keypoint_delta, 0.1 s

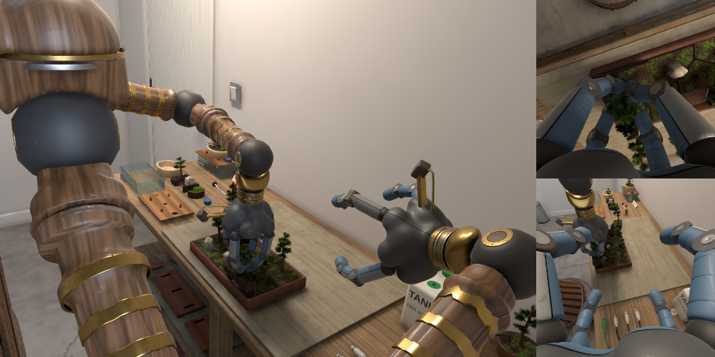R 201 354 654, -34 34 87, 75 66 3, 132, tips 0 -76 179, 76 0 179, 0 76 179, -76 0 179. L -25 582 862, -5 100 4, -89 -6 46, 3, tips 0 10 179, 14 0 179, 0 -13 179, -9 0 179. Base. Camera 690, 2 38 93, 100 -6 0

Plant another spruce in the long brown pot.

R500500500497497500504503500t500500500i500500500m500500500r500500500 L502508502504500498496499502t500490494i487502492m500507496r515504490 B500500500
